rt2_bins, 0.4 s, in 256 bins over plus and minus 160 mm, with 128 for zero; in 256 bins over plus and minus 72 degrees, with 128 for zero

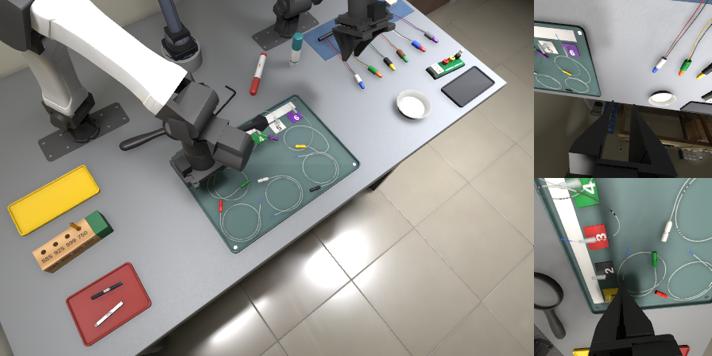R 337 -98 35, -1 -4 -100, 100 6 -1, 0. L 309 272 136, 50 -7 -86, 12 99 -2, 30. Camera 638 -242 700, -30 29 -91, 59 80 6

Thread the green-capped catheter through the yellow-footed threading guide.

0 129 127 130 128 128 133 255 128 128 128 128 128 128 153
